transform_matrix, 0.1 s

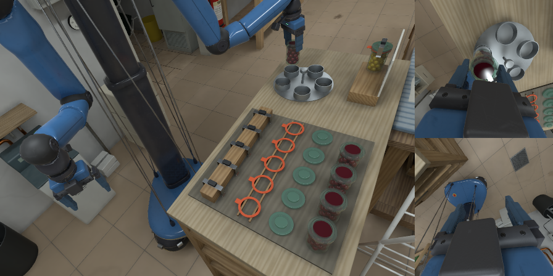R 315 -287 135, 0 0 -100, 0 -100 0, 94. L 153 679 154, 2 14 -99, 99 -15 0, 65. Base. Camera 871 -75 719, -65 23 -73, 51 84 -19
right matrix: 1.000 -0.001 0.002 0.315 -0.001 -1.000 0.000 -0.287 0.002 0.000 -1.000 0.135; gripper: 0.094
left matrix: 0.152 0.988 0.020 0.153 0.979 -0.154 0.136 0.679 0.138 -0.001 -0.990 0.154; gripper: 0.065
base: 0.000 0.000 0.000

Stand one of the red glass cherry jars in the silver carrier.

right matrix: 1.000 -0.001 0.002 0.315 -0.001 -1.000 0.000 -0.288 0.002 0.000 -1.000 0.135
left matrix: 0.153 0.988 0.020 0.153 0.978 -0.154 0.137 0.678 0.139 -0.001 -0.990 0.131; gripper: 0.055
